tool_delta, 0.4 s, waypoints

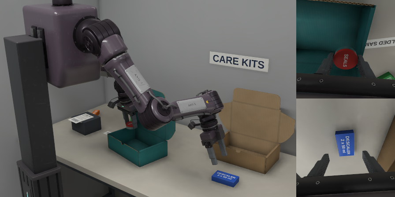R 262 734 1357, 28 94 -20, 58 0 82, 77. L -102 721 1688, 13 99 11, -62 0 79, 53. Base. Camera 832, -1 33 94, 100 3 0

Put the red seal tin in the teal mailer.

R499499501500500500500 L498445564500500500498
